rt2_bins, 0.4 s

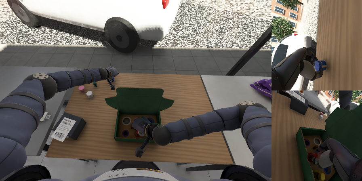R 312 -12 60, 2 1 -100, 73 68 2, 6, tips 15 31 124, 16 60 125, 6 45 63, -10 42 56, -22 41 51. L 722 183 36, 36 34 -87, -68 73 0, 23, tips 15 -19 125, 15 -70 126, 7 -43 74, -10 -40 66, -21 -39 59. Base. Head 0 54. Camera 123 0 705, 58 0 -81, 0 -100 0

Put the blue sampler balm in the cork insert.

0 128 128 128 128 128 128 255 127 123 129 127 133 130 128 128 128 127 129 128 128 129 128 128 128 133 128 128 128 238 129 120 126 129 135 126 128 128 126 128 128 126 128 128 126 128 128 128 128 128
